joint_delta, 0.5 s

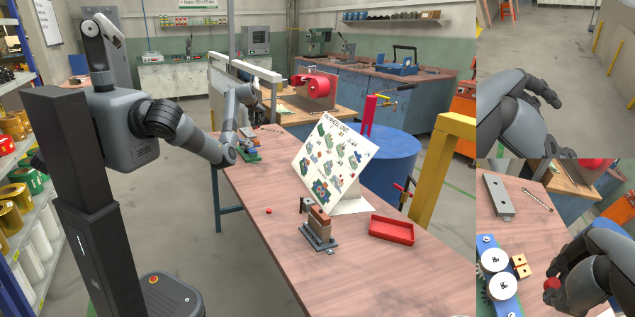R joints 39 19 -12 92 13 -90 25, 684 -210 1010, 0 -1 -100, 100 -5 0, 12, tips 16 34 123, 25 63 125, 6 62 124, -14 43 56. L joints -28 28 32 125 39 -63 60, 411 537 936, 50 -38 -78, -51 -86 9, 36, tips 17 -10 123, 27 -82 125, 6 -44 75, -13 -40 66. Torso joints 675. Base. Camera -488 -851 1485, 75 48 -44, 53 -85 -3

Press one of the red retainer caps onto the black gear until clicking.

R498501502504501498499488t503523491i499487495m500489495r500500500 L501500499499499500500499t500500500i500499500m500500500r500500500 B500500507
